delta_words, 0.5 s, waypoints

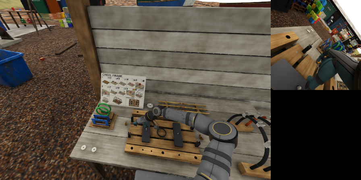R 36 719 436, -1 100 5, -99 -1 12, 34, tips 13 7 95, 13 69 93, 5 37 63. Base. Camera 812, 0 65 76, 100 0 0

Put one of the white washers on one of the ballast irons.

R left 142 down 11 near 3 tipnear 1 cw 6 close 10t500505496i500497499m500500499 B500500500
